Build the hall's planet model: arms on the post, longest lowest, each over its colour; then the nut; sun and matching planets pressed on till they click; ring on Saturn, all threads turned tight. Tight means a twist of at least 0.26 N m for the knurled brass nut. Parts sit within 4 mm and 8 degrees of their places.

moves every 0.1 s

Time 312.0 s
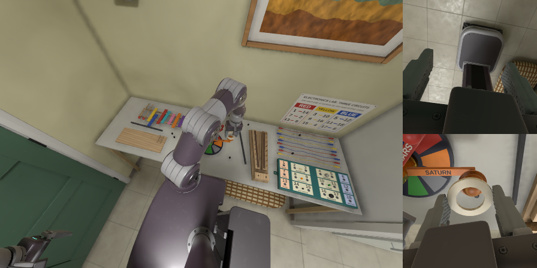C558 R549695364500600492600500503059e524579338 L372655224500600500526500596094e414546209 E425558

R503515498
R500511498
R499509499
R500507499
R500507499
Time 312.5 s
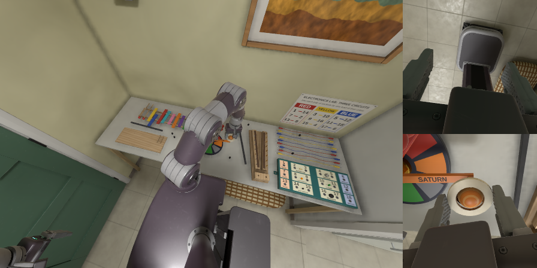C558 R550700364501600492600499503059e526585339 L372655224500600500526500596094e414546209 E425558

hold
R499501499
hold
hold
R499499498500500500512
hold
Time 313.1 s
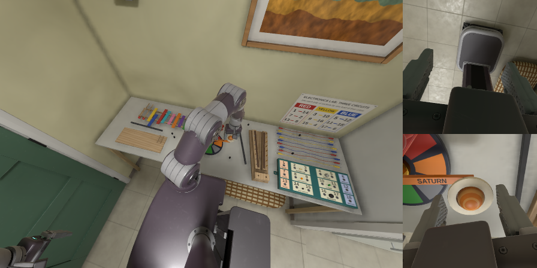C558 R550701364501600492600499503068e526586340 L372655224500600500526500596094e414546209 E425558

hold
hold
R500497500
R500490500
R500481499
R500469499
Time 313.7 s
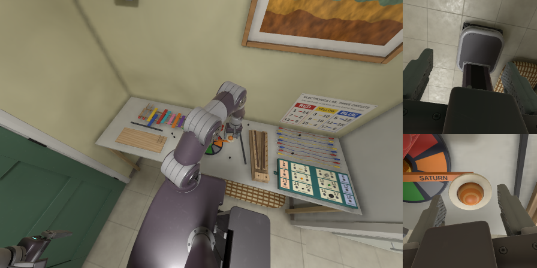C558 R550697364501600492600499503071e525582339 L372655224500600500526500596094e414546209 E425558

R498458498
R493452492
R488451486
R485455482
R485462481
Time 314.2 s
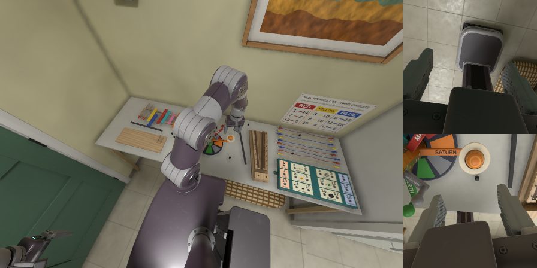C558 R546674359501600493600499503071e518562330 L372655224500600500526500596094e414546209 E425558

R488473484
R492483489
R496491494
hold
hold
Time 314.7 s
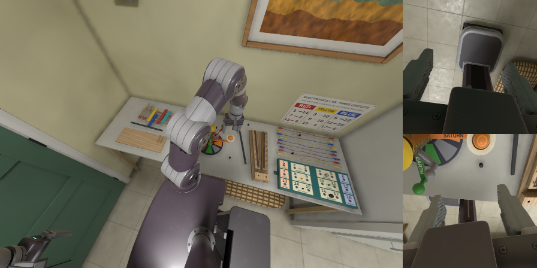C558 R542666355501600493600499503071e514555325 L372655225500600500526500596094e414546209 E425558

hold
hold
hold
hold
hold
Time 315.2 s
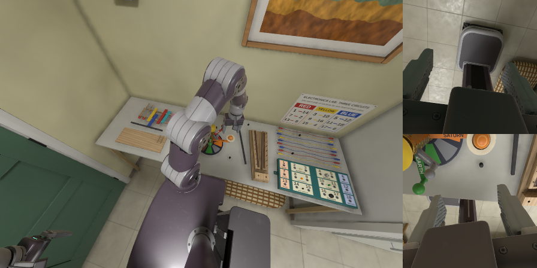C558 R542666355501600492600499503071e514555325 L372655224500600500526500596094e414546209 E425558

hold
hold
hold
hold
hold
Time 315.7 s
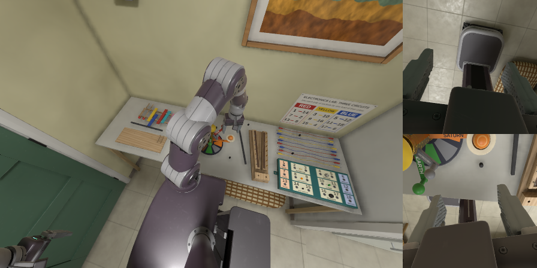C558 R542666355501600492600499503071e514555325 L372655224500600500526500596094e414546209 E425558

done
